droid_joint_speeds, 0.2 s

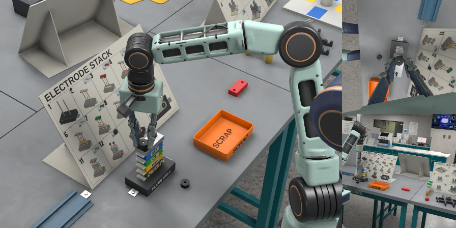R joints 43 27 72 95 -27 77 -81, 481 80 168, 0 -1 -100, 92 40 0, 25. Torso joints 255. Base. Camera -180 880 1182, 43 -61 -67, -81 -59 1

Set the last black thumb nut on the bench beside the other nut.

[0.17, 0.30, 0.44, -0.01, -0.33, 0.17, -1.80, 0.88, 0.001, 0.000, 0.000, 0.00]
